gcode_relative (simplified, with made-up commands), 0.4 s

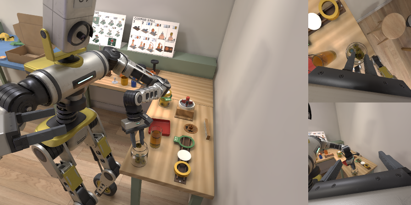R 258 -247 415, 44 89 -7, 88 -42 23, 110. L 336 38 121, 24 -14 -96, -52 -85 -1, 27. Base. Camera 616 -461 735, -34 75 -57, 88 46 9

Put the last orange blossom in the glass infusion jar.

T2 G91 G1 X0.1 Y-0.3 Z-0.2 A0.0 B0.0 C0.0 S43.6
